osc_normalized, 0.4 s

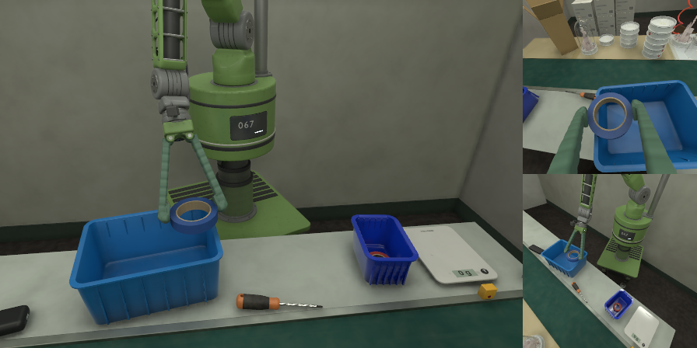R 571 -325 949, 60 -7 -80, -12 -99 -1, 111. Camera 1222 -483 1407, -78 40 -48, 46 89 1

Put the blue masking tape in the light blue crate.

[0.037, -0.414, -0.341, 0.003, 0.008, -0.050, -0.41]
